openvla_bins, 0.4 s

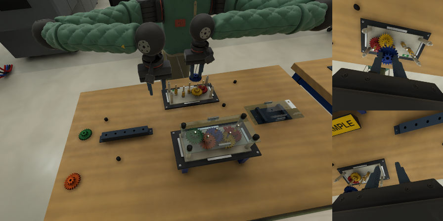R -34 -79 596, 6 61 79, -99 15 -5, 40. L 138 -168 696, 6 61 79, -99 12 -2, 27. Camera 587, -5 -61 -79

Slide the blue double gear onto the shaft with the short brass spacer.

73 177 108 128 128 128 93 116 136 136 128 128 128 3
